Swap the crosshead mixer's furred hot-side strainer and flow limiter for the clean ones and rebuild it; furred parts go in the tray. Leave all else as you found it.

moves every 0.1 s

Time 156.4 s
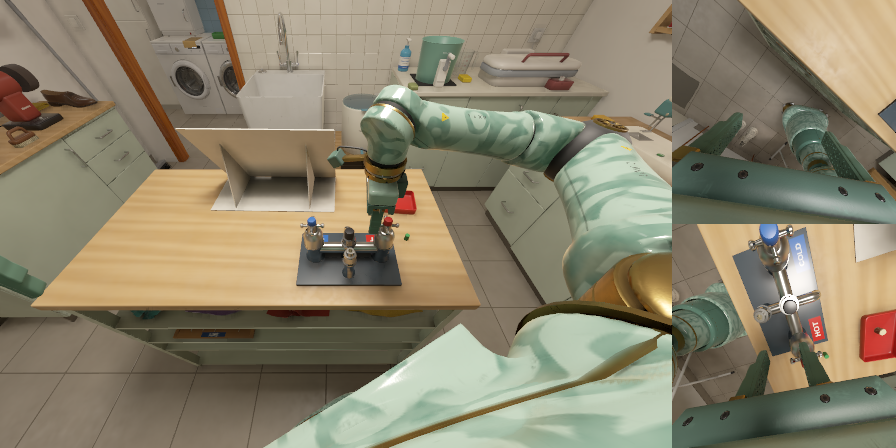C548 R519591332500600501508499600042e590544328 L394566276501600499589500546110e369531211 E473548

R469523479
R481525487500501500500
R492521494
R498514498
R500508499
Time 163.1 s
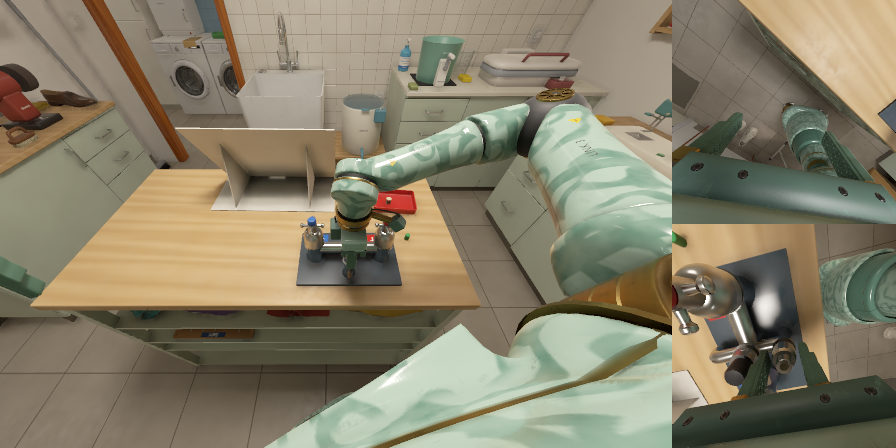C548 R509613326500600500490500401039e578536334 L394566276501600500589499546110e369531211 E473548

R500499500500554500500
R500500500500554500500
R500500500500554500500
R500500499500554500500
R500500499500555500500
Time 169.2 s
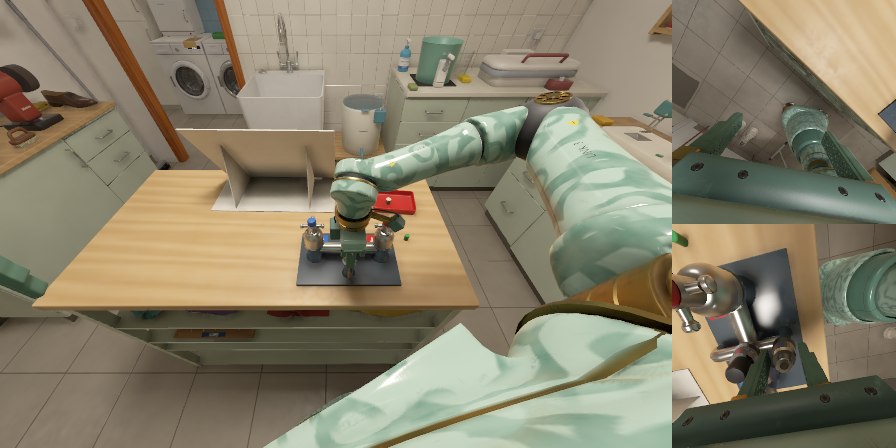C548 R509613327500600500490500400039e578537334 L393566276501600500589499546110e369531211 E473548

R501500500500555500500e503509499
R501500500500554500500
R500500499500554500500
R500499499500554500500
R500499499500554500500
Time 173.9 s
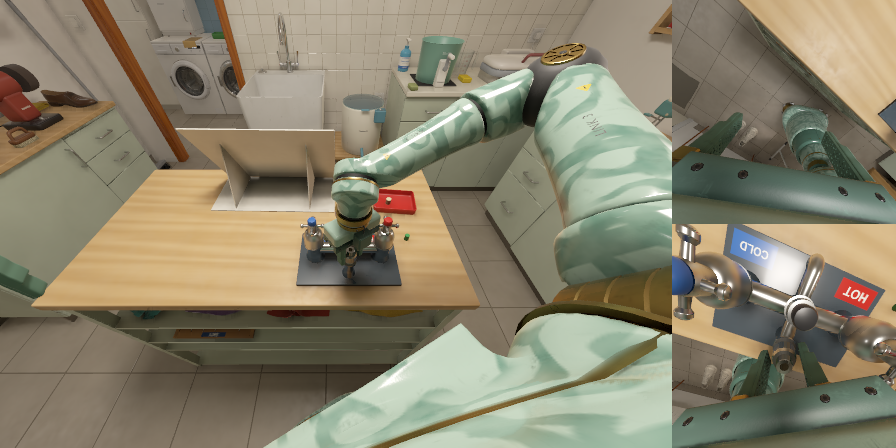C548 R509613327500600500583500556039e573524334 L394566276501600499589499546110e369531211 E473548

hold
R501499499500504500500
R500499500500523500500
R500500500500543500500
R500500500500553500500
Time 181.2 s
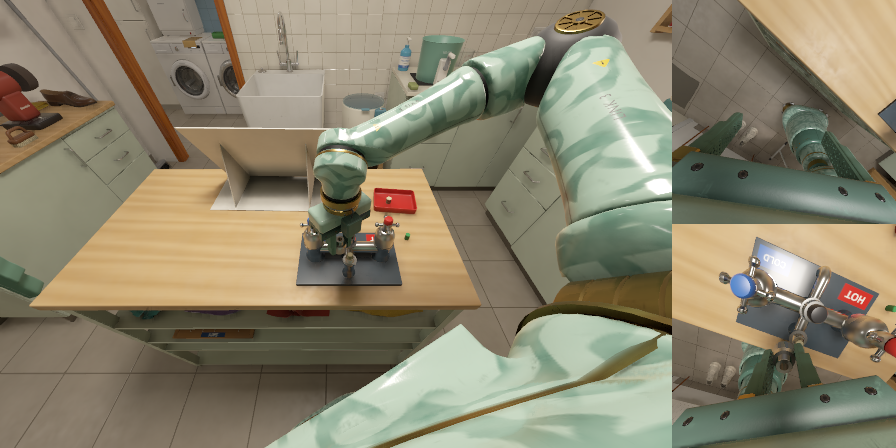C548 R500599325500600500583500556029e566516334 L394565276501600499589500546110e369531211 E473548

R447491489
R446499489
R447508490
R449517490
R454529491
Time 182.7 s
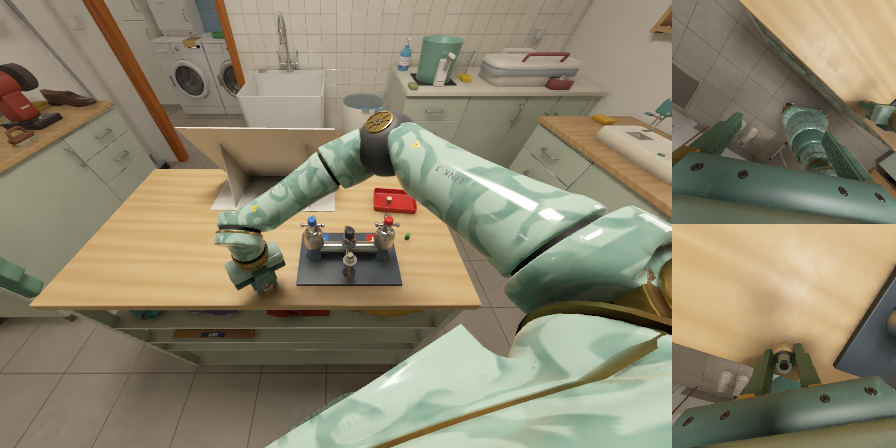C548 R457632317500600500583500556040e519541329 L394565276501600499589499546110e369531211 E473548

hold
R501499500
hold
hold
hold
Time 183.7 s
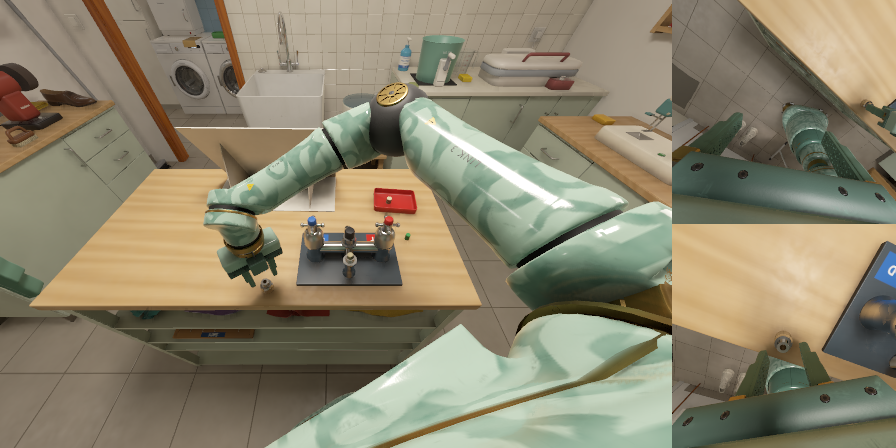C548 R458620317499600500583501556043e522533330 L394565276501600499589499546110e369531211 E473548

R514451502500500499484
R523452504
R531456505
R538463506
R544470508
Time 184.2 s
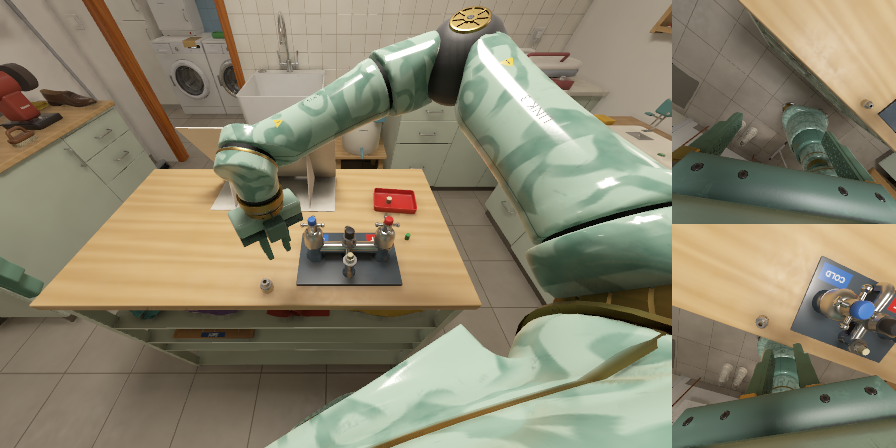C548 R473594320499600500583501556027e538516333 L394565276501600499589499546110e369531211 E473548

R549478509
R552486509
R553496509
R552506509
R547520509500500499500
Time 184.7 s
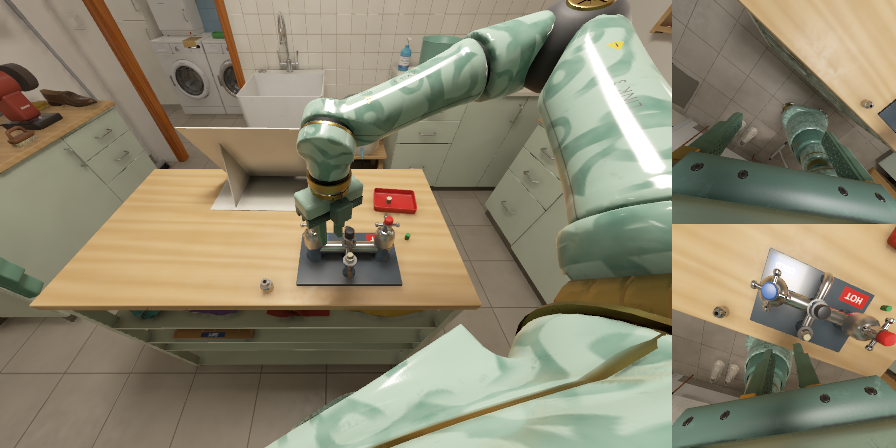C548 R500591325499600500583501556027e566512332 L394565276501600500589499546110e369531211 E473548

R539530507
R526533504
R512528501
R504519500
R501511500
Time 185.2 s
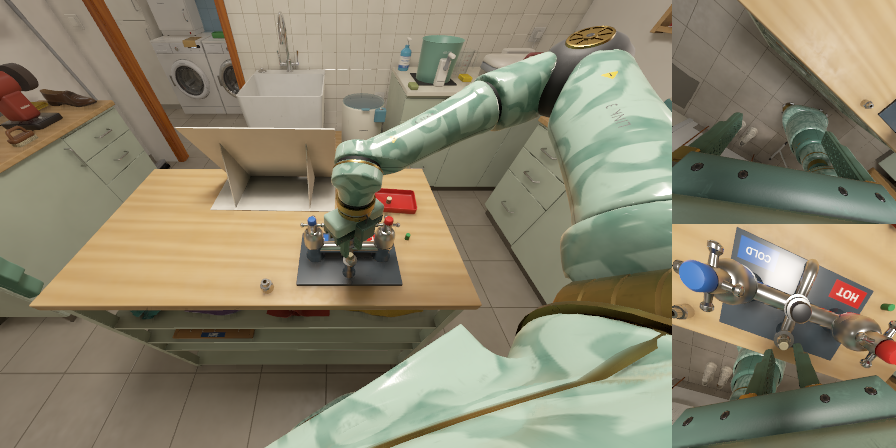C548 R509605326500600500583500556027e575520333 L394565276501600499589499546110e369531211 E473548

R500506500
R500503500
R500501500
hold
hold
R500504500
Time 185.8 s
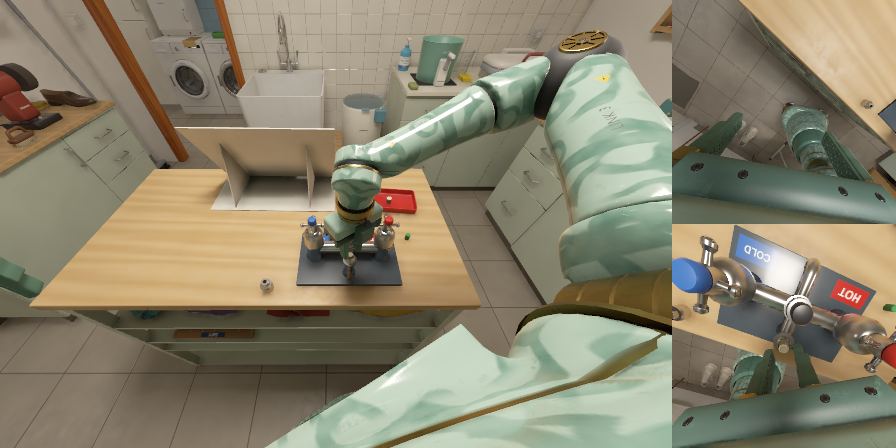C548 R509607326500600500583500556027e574521333 L394565276501600499589499546110e369531211 E473548

R500509500
R500509500
R499507500
R500504500
R500502500
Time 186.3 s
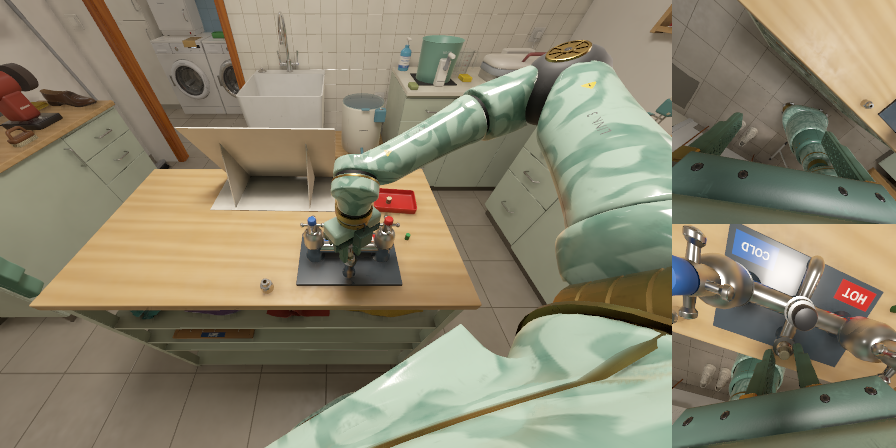C548 R509611327500600500583500556027e573523334 L394565276501600499589499546110e369531211 E473548

hold
hold
R501500499500500501473
hold
hold
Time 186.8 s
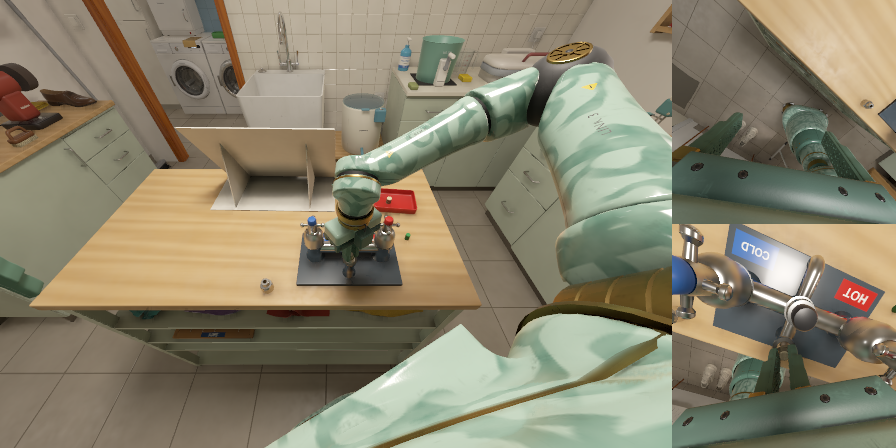C548 R509611327499600500583501556012e574524334 L394565276501600499589499546110e369531211 E473548

hold
hold
hold
R500492500500504500500
R500482500500508500500
R503469503500510499500
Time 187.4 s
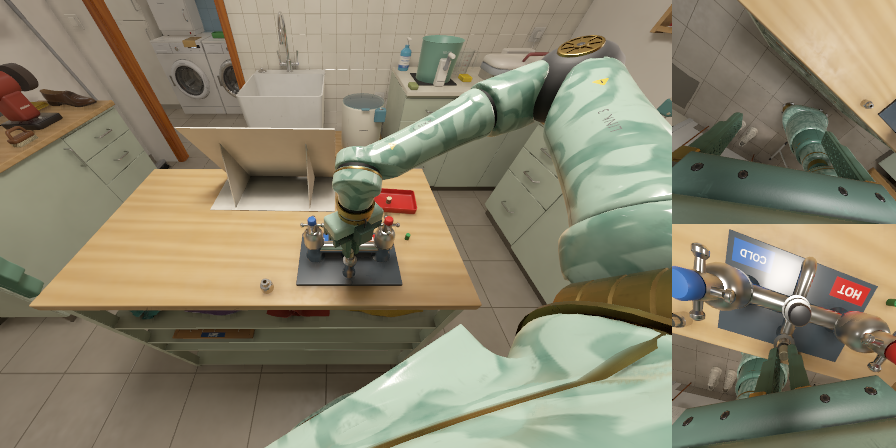C548 R509606327499600500587501550012e575522333 L394565276501600499589499546110e369531211 E473548

R507459508500512499500
R515458519500513500500
R523465531500514500500e526486486
R528480540500514500500e525492487
R531493544500513499500e522500490
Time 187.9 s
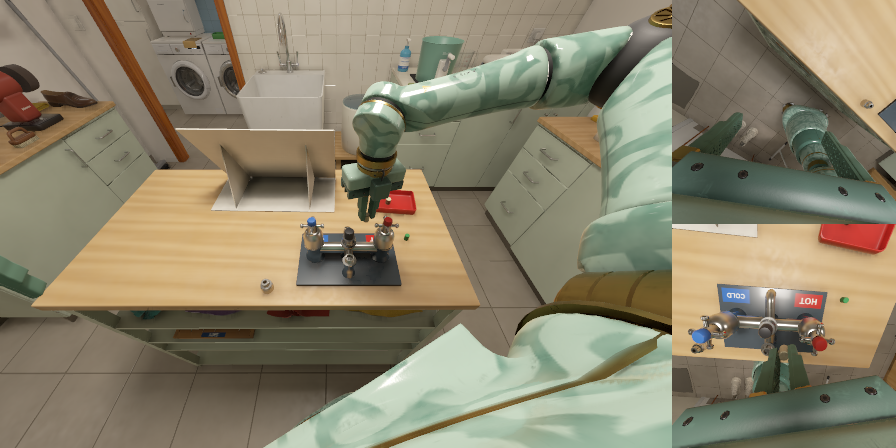C548 R519590342499600500596501527012e587515327 L393566276501600500589500546110e369531211 E473548

R532505546500513499500
R532511547500513500500e513515497
R532517545500514500500e511520499
R532520544501514499500
R531523544501513499500
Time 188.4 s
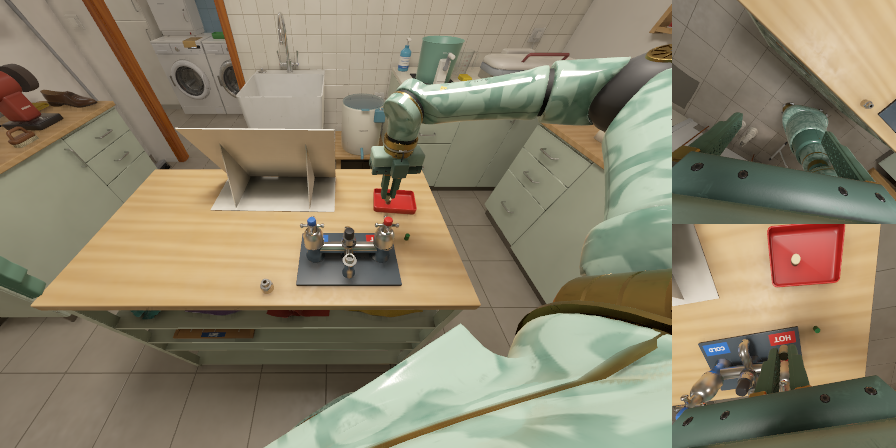C548 R536598365500600499600500503012e593523325 L394566276501600500589499546110e369531211 E473548

R530525543501513500500
R530527542501514500500
R529528541501514500500
R528530540501513500500
R527531538501512499500
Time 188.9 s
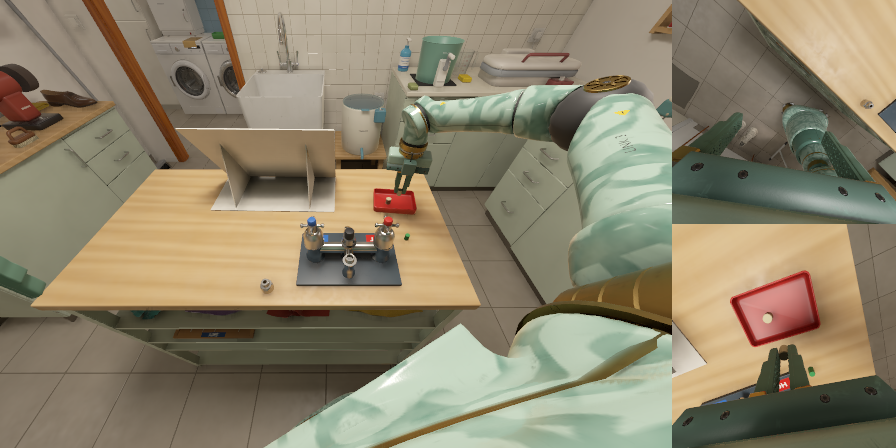C548 R552613387499600499597501478012e589531329 L394566276501600500589500546110e369531211 E473548

R521526530501509499500
R514519520501505500500
R508512510
R503508504
hold
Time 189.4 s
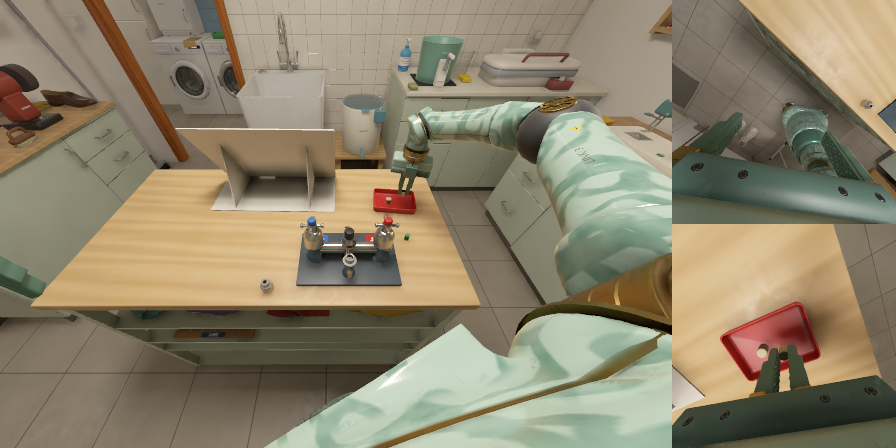C548 R557620395499600500596501472012e582538332 L394566276501600500589500546110e369531211 E473548

hold
R501500499
hold
R500501499
R500506500
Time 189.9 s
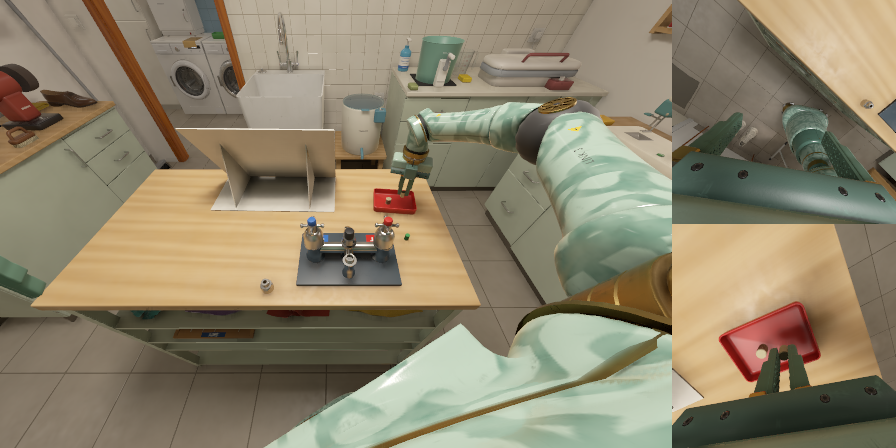C548 R557621395499600500596500472012e582539332 L394566276501600499589500546110e369531211 E473548

R499511500
R500516500501500499500
R500518500
R500514500
R500509500
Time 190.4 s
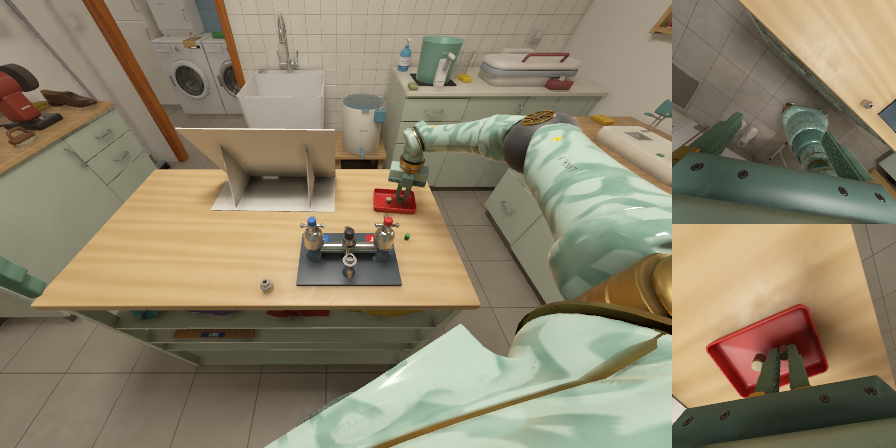C548 R557629395501600500596500472012e580543333 L394566276501600499589500546110e369531211 E473548

R500505500
R500502499500500501514
hold
hold
hold
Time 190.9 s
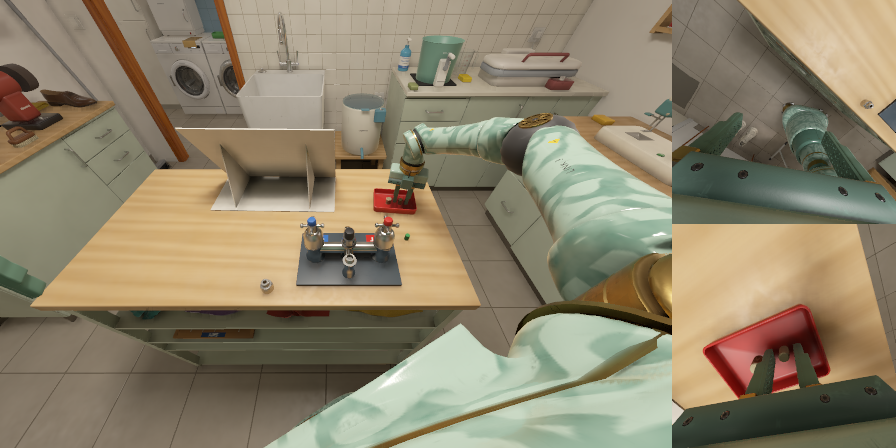C548 R557630394500600500596500472026e579544333 L394566276501600499589500546110e369531211 E473548

hold
hold
hold
R500493500500496500500
R500485499500491500500
R500478492500488500500
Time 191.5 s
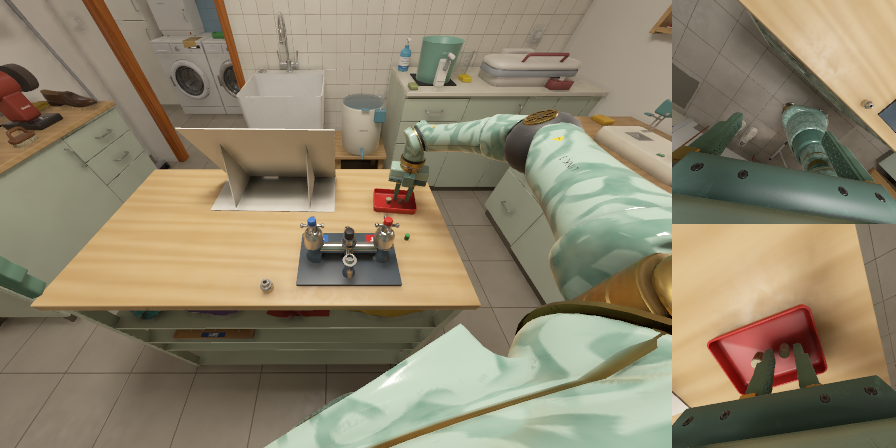C548 R557627394500600500598500478026e580542333 L394566276501600499589500546110e369531211 E473548

R500475483500487499500
R500475470500486499500
R499477459500485500500
R498480452500485500500
R498484449499485500500
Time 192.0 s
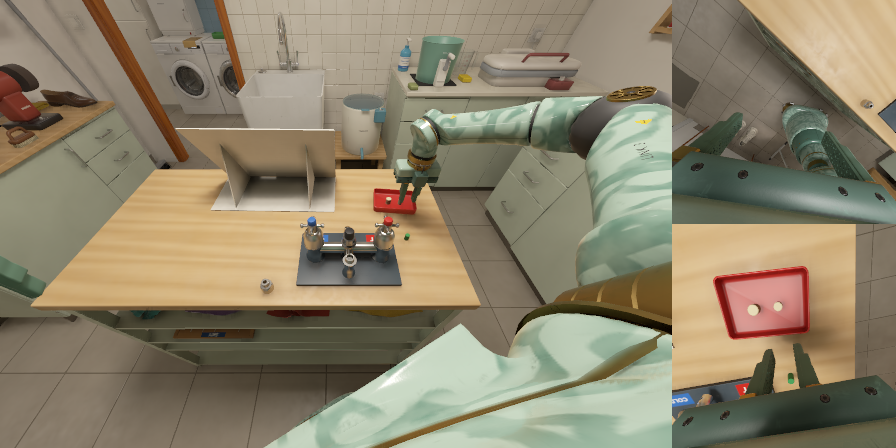C548 R556616380500600501600500502026e597533324 L394566276501600499589499546110e369531211 E473548

R498491448499486500500
R498498452499486500500
R499510464499485500500
R499522478499486500500
R499527490499491500500
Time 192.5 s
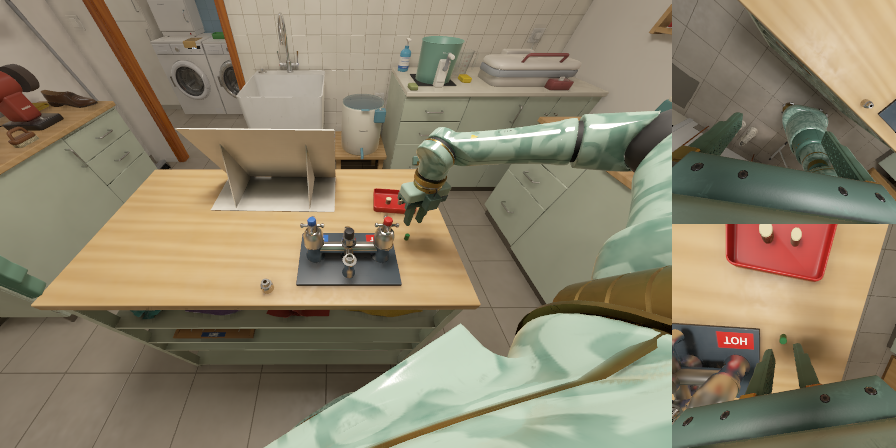C548 R555617357500600501595500531026e608534316 L394566276501600499589499546110e369531211 E473548

R500524497
R500517499
R500510499
R500506499
R500503500
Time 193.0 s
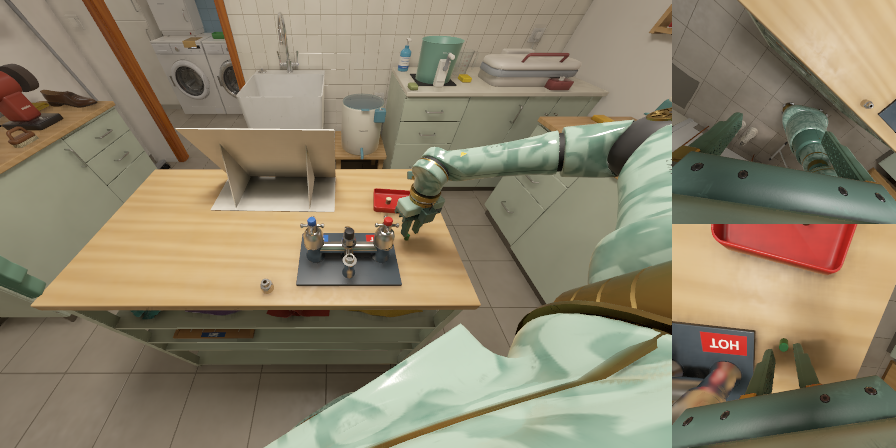C548 R555626356500600500594500533026e606536318 L394566276501600500589500546110e369531211 E473548

hold
hold
hold
R500505501
R500509502
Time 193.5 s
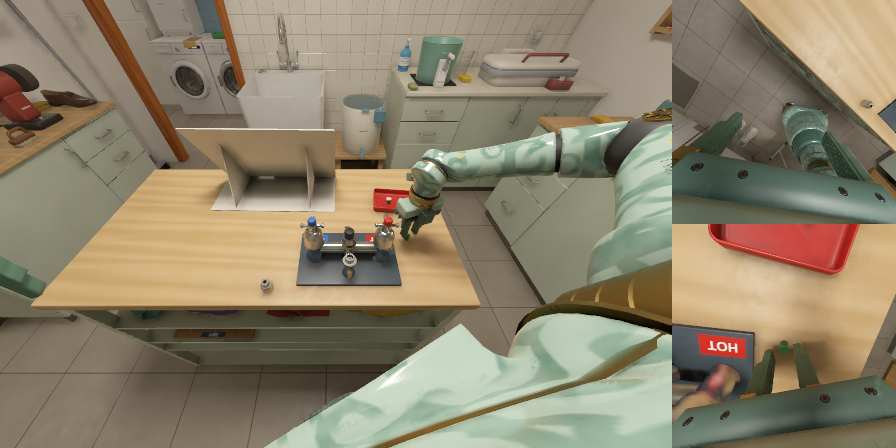C548 R555628356500600500594500533026e605537319 L394566276501600500589499546110e369531211 E473548

R500509501
R500507500
R500504499
R500502500
hold
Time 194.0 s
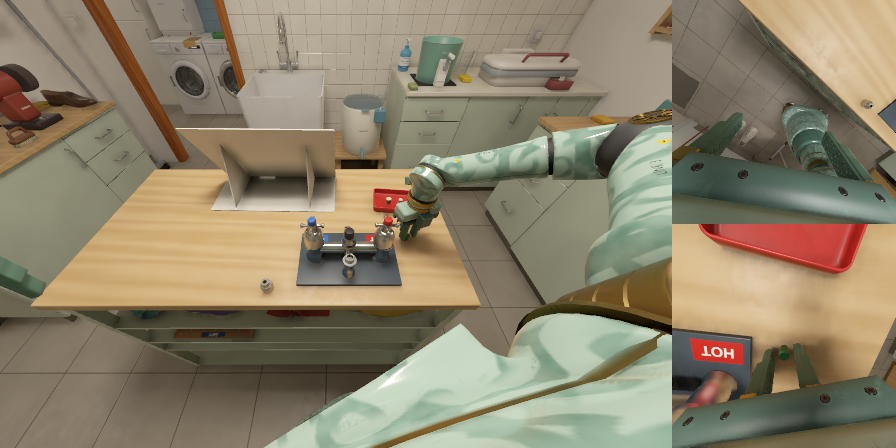C548 R555631357500600500594500533026e604538320 L394566276501600499589499546110e369531211 E473548

hold
R500499499500500500474
hold
R500500500
hold
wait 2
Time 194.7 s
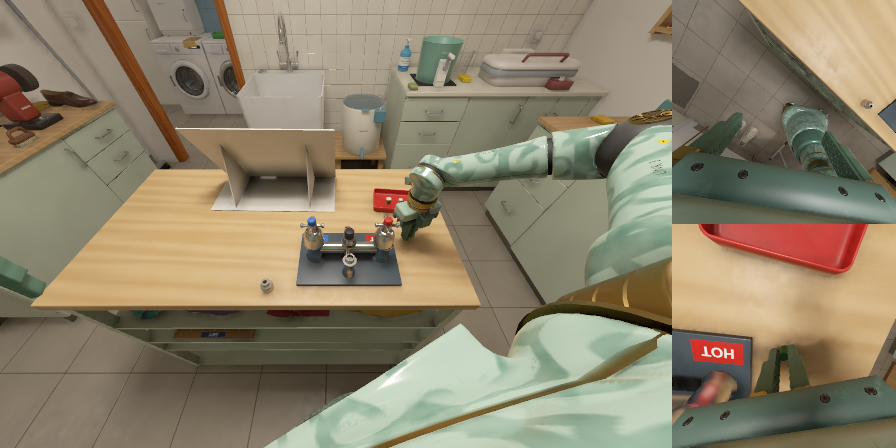C548 R554631357500600500594500533012e604538320 L394566276501600499589499546110e369531211 E473548

R501492499
R501482499
R500467500
R499455499500499499500
R498448497500495499500
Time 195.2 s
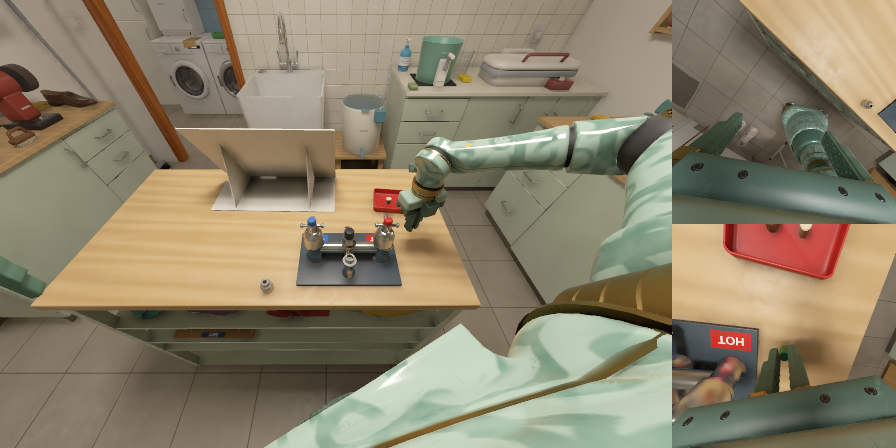C548 R554618357500600501594500534012e608534316 L394566276501600499589499546110e369531211 E473548

R495446495499491499500
R490452492499490500500e500480498 Le500500501
R485461490499490500500e493467501
R481465487500490499500e487459503
R473468480500490499500e486471505
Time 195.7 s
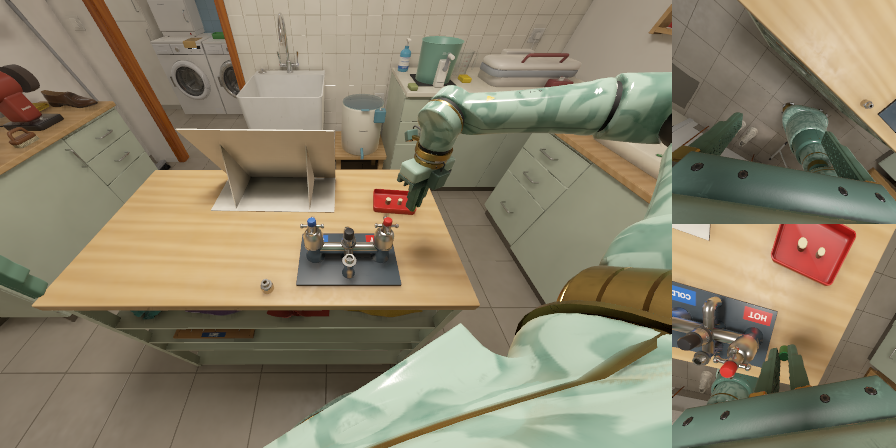C548 R549596353500600500588500548012e607522315 L393566276501600499589500546110e369532211 E473548

R464474474499489499500e483488511
R457485470499488500500e478496517
R454497469499488501500
R453507469499487501500
R455517470500487501500
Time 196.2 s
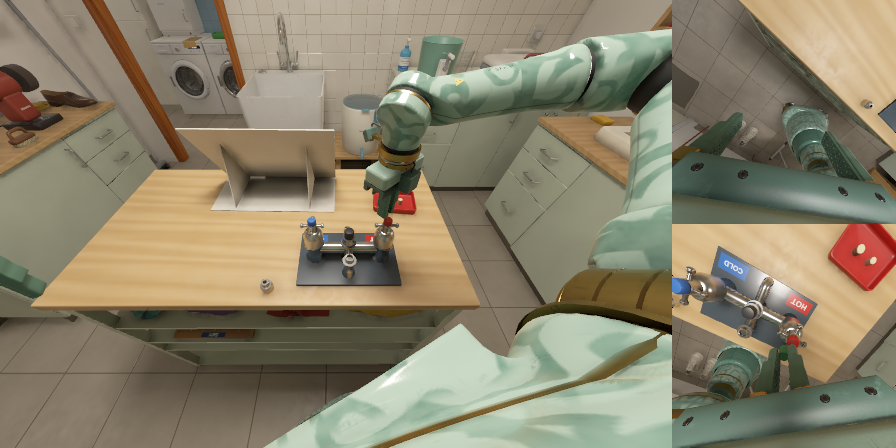C548 R525588337501600500574499567012e593516323 L394566276501600499589500546110e369531211 E473548

R458526472500488501500
R464532475499488501500
R476534483499488501500
R486531490500489502500
R494522496500492502500
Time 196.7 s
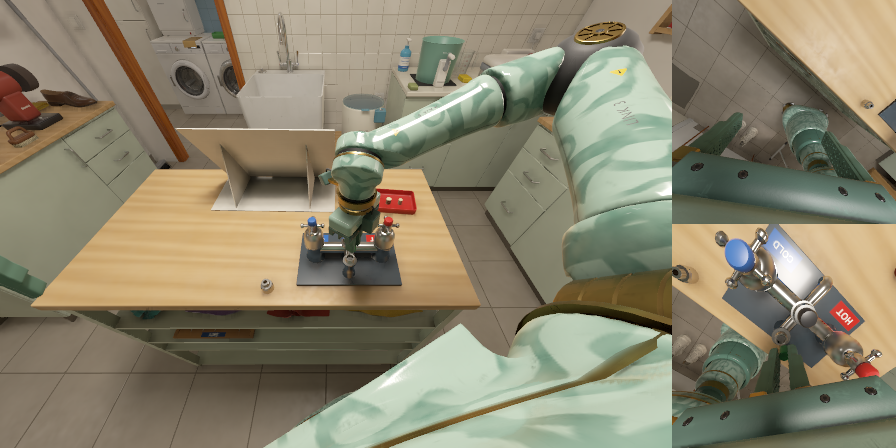C548 R510604327501600500557499582012e575520332 L394566276501600499589500546110e369531211 E473548

R498513499500496501500
R500506500
R500503499
hold
hold
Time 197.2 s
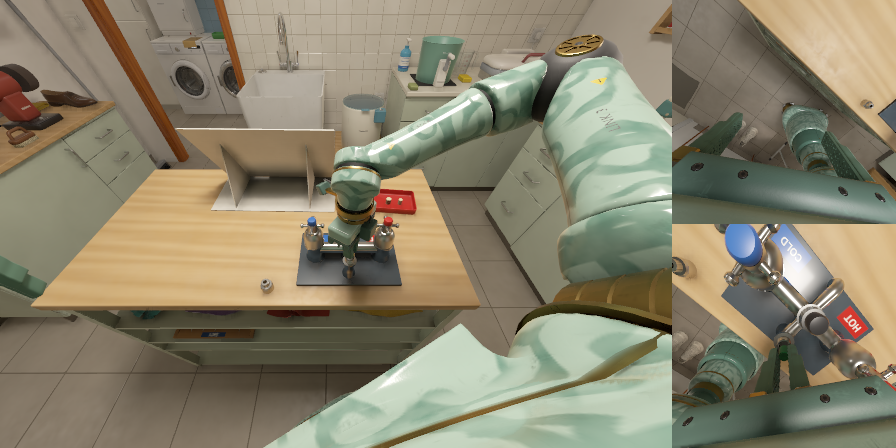C548 R509608327500600500554500584012e574522333 L394566276501600499589499546110e369531211 E473548

R500504500
R499509500
R499510500
R500509500
R501506500
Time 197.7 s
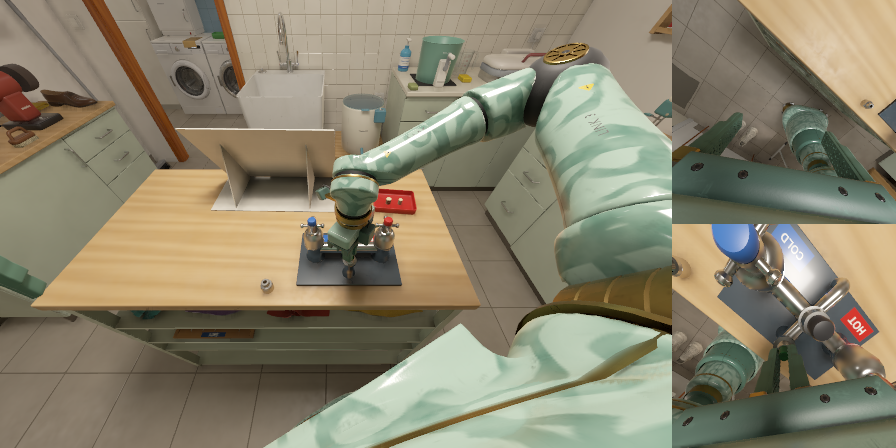C548 R509612327500600500554500584012e573524334 L394566276501600499589499546110e369531211 E473548

R500503500
hold
hold
R500501499500500500513
hold
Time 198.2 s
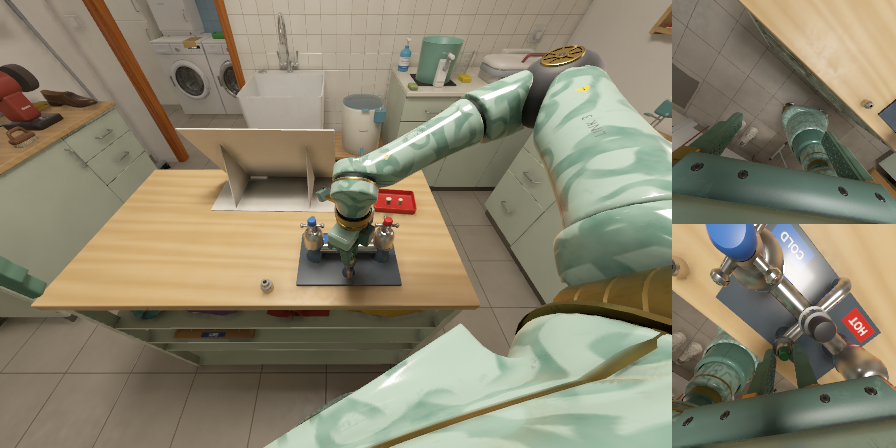C548 R509612327500600500554500584025e573525334 L394566276501600499589499546110e369531211 E473548

hold
hold
R501498500
R501492500
R500483500500499500500
R497469499
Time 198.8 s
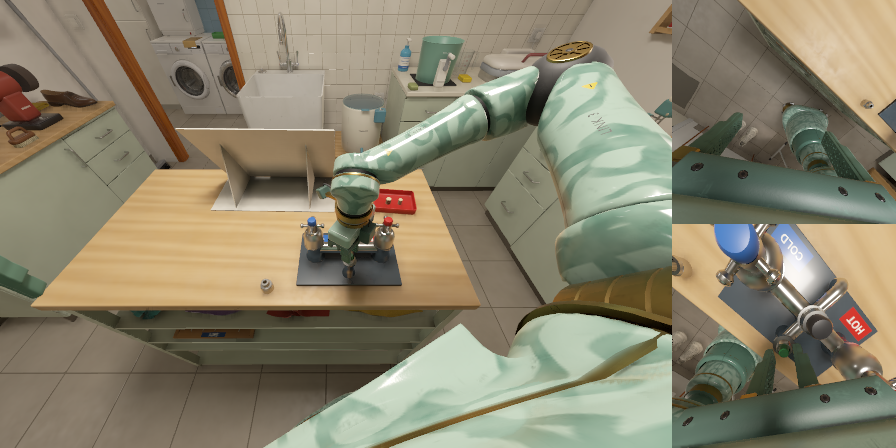C548 R509609327500600500554500584025e574523333 L394566276501600499589499546110e369531211 E473548

R492458497500499500500
R479456495500499500500
R465462493499499499517
R453478491499499499500
R447494490500499500500
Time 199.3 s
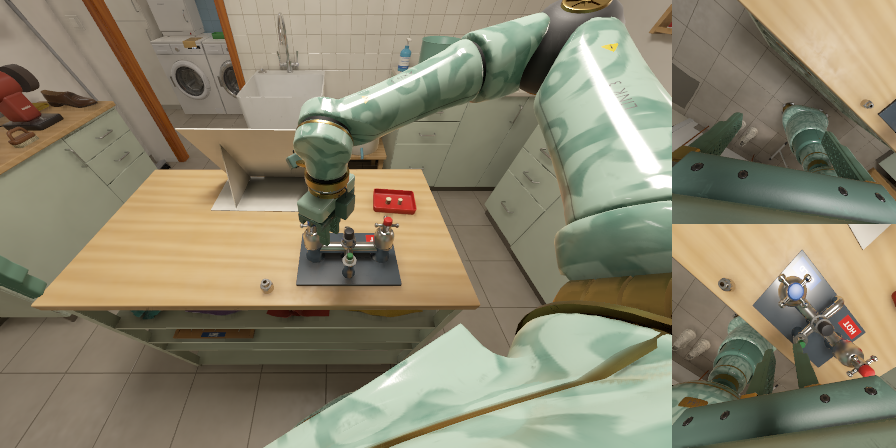C548 R494590324501600500552500585025e562513333 L394566276501600499589500546110e369531211 E473548

R447508489500499501500
R448518489500499501500
R452527490500499501500
R455533491500499501500
R461540493500499501500
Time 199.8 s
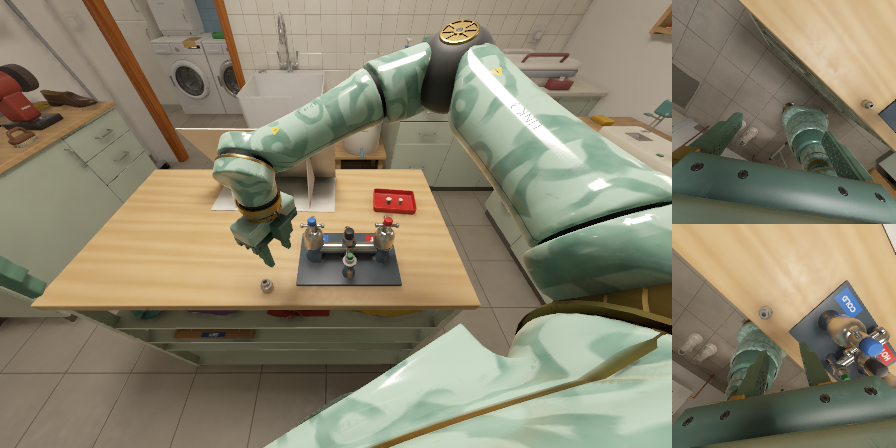C548 R468600319501600500551500586042e534520333 L394566276501600499589500546110e369531211 E473548

R468545494500499501500
R479543496
R489536498501499501500
R496525499
R499515500
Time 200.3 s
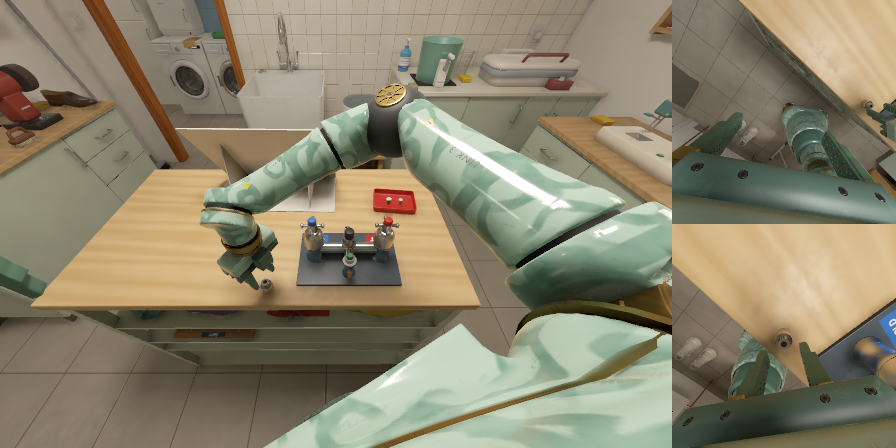C548 R458619317501600500549500587042e521534330 L394566276501600499589500546110e369531211 E473548

R500508500
R501504500
hold
hold
R500500500
hold
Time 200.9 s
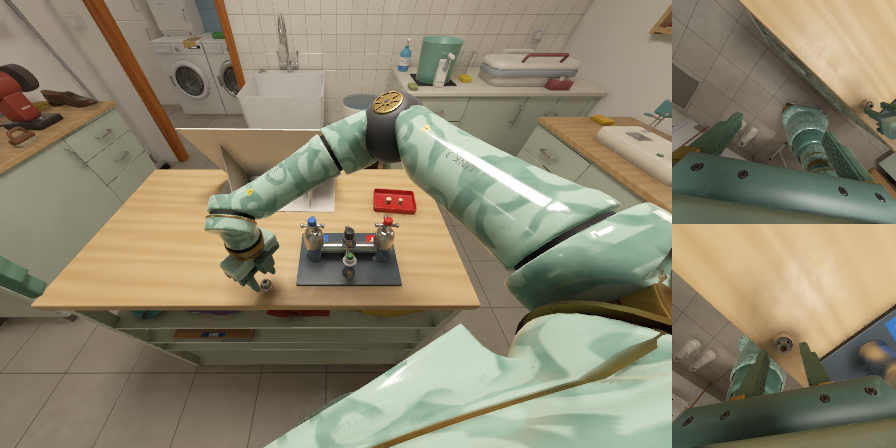C548 R457622317500600500549500587042e521535330 L394566276501600499589499546110e369531211 E473548

R500501500
R500506501
R499512501500500501500
R499517500
R500518500
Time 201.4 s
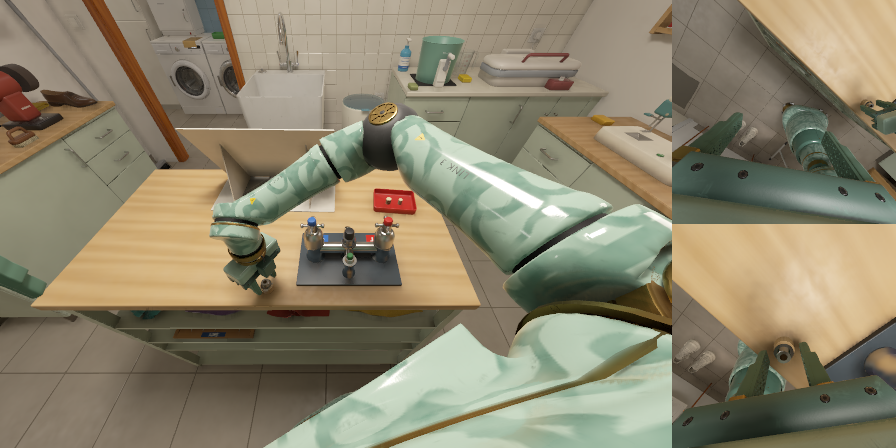C548 R457628317500600500549500587042e520539329 L394566276501600499589499546110e369531211 E473548

R501515499
R500509499
R500504499
R500502500
hold
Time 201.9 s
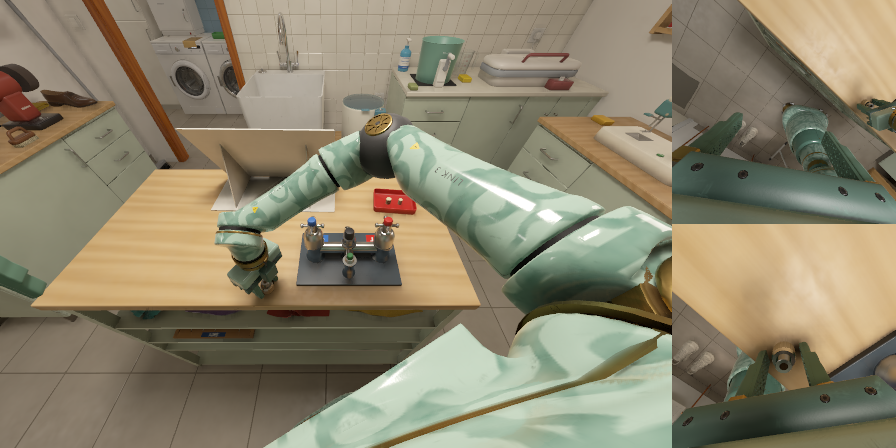C548 R457632317500600500549500587042e520542329 L394566276501600499589499546110e369531211 E473548

hold
R501499500500500500460
R501500500500500500460
R500500500500500500463
hold
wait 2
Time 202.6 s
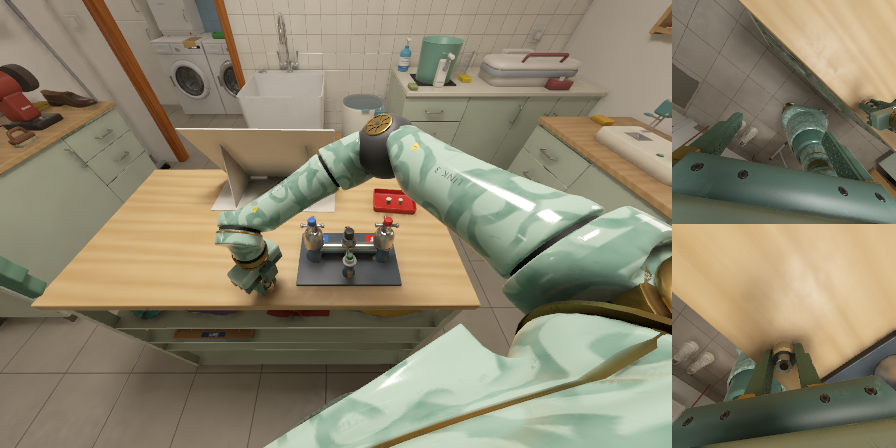C548 R457632318500600500549500587029e520542329 L394566276501600499589499546110e369532211 E473548

R500494499
R501485500
R504471500
R507460500
R514454502
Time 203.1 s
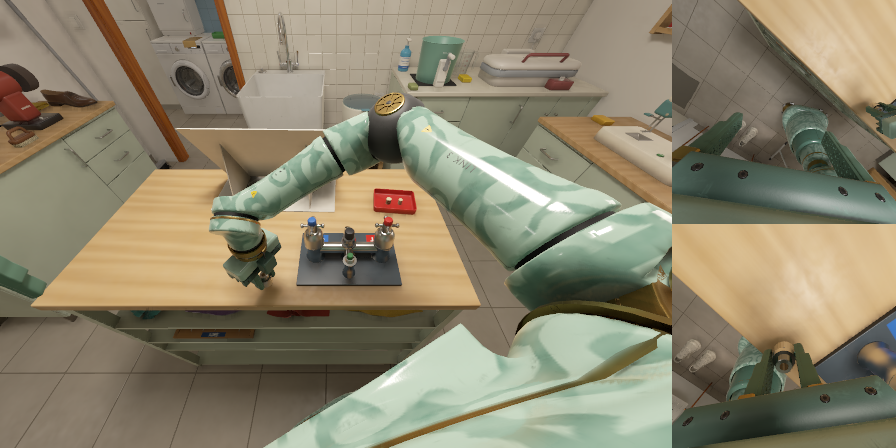C548 R459621318499600500549500587029e523534330 L394566276501600499589499546110e369531211 E473548

R521453504500499499500
R530457505
R538464506
R545473508
R549482509
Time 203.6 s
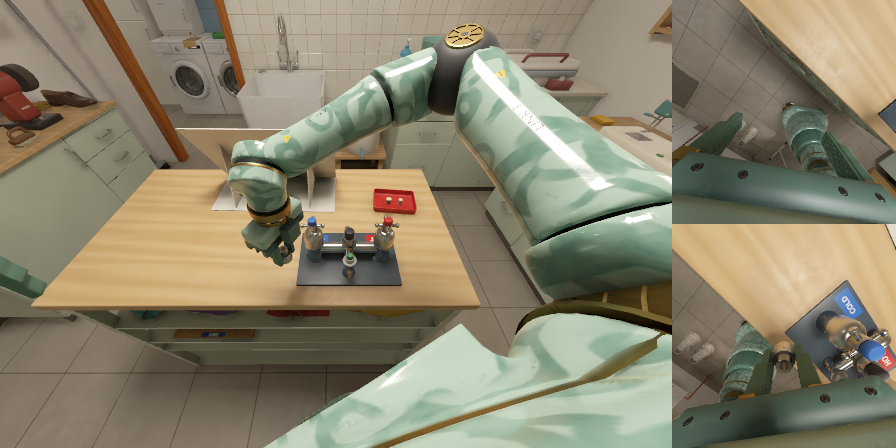C548 R473602320499600500549500587029e542519334 L394566276501600499589499546110e369532211 E473548

R551491509
R552498509
R552505509
R549511509
R539514507
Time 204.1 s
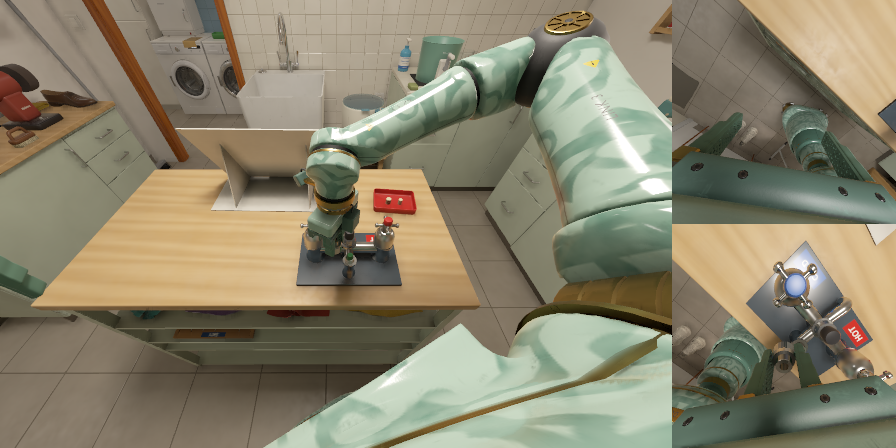C548 R502601326499600500549500587029e569518333 L394566276501600500589499546110e369532211 E473548

R525514504500499499500
R512512502
R504509500
R501506500
R500503500
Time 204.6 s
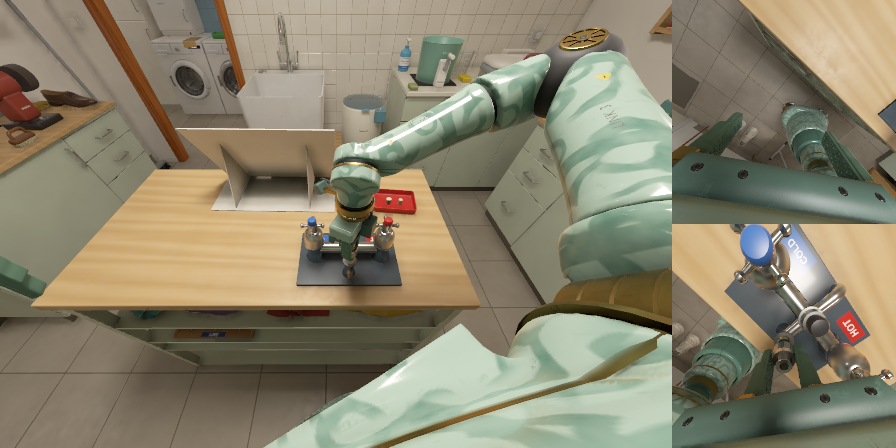C548 R509607327500600500548500588029e574521333 L394566276501600499589499546110e369531211 E473548

hold
hold
hold
R501505499
R501510499
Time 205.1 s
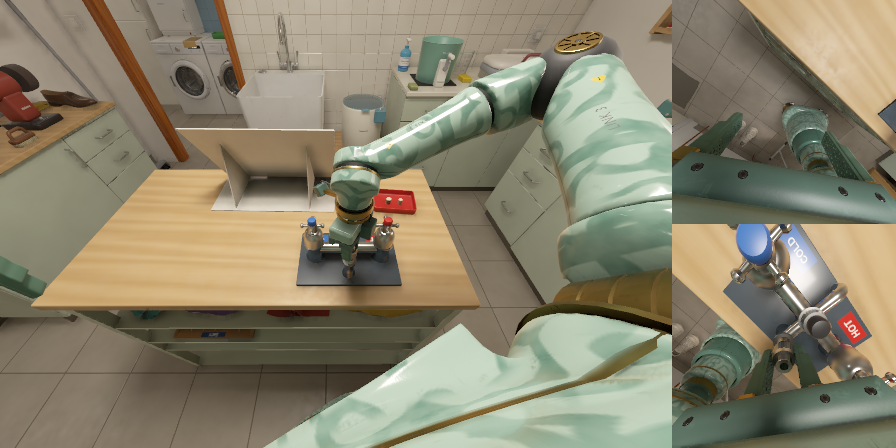C548 R509608327500600500548500588029e574521333 L394566276501600499589499546110e369531211 E473548

R500511500500500501500
R500508500
R500505500
R500503500
hold
hold
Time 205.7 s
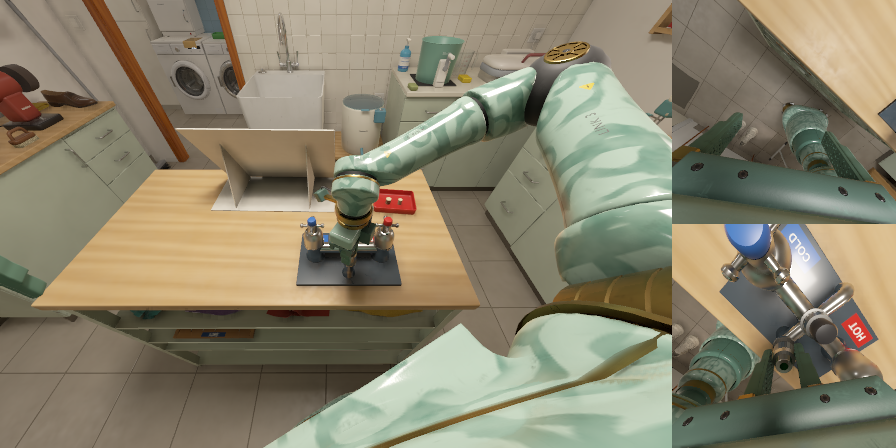C548 R509612327499600500548500588029e573524334 L394566276501600500589499546110e369532211 E473548

R500502500500523500500
R500502500500546500500
R500502500500555500500
R500502500500557500500
R500502500500557500500
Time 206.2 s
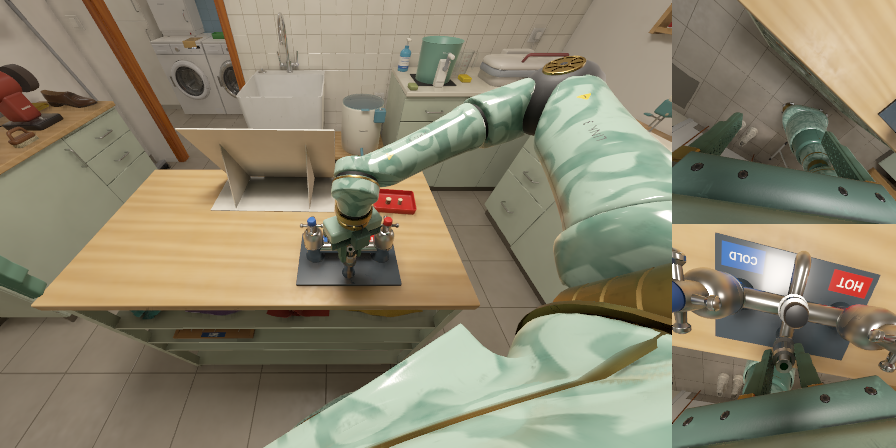C548 R509612327500600500595500533029e575528334 L394566276501600499589499546110e369532211 E473548

R500502500499557500500
R500501500499556500500e503509500
R500501500500556500500
R499501500500556500500
R499501500499556500500
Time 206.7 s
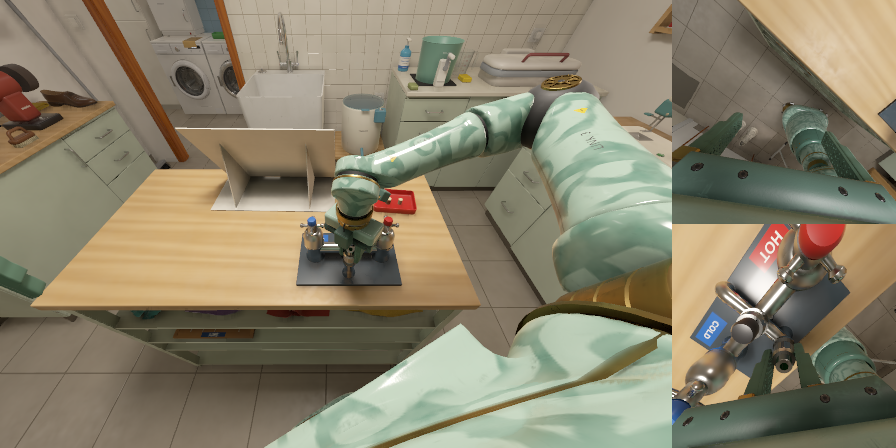C548 R509612327500600500576500435029e577533334 L394566276501600499589499546110e369531211 E473548

R499501500499556500500
R499501500500556500500
R499501500500557501500
R499501501500556501500
R499501501499556500500
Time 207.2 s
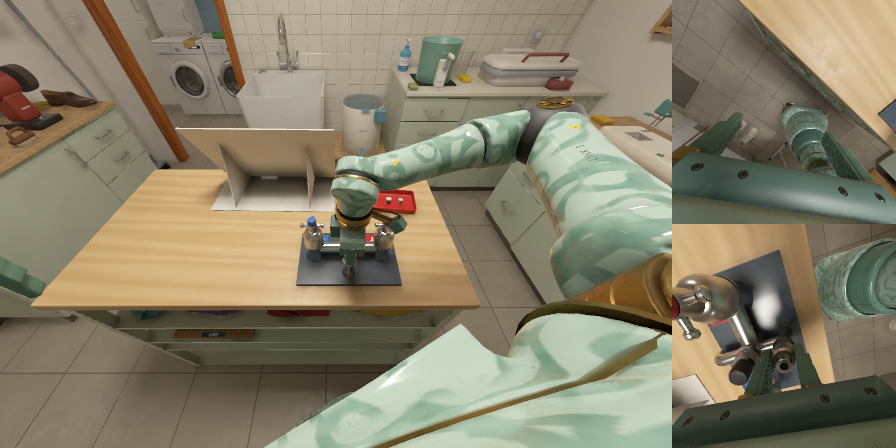C548 R509612327500600500482500402029e579539333 L394566276501600500589499546110e369531211 E473548

R499501501500556501500
R499501501500556501500e502510498
R499501501500556501500
R499501501500557501500
R499501502500557501500
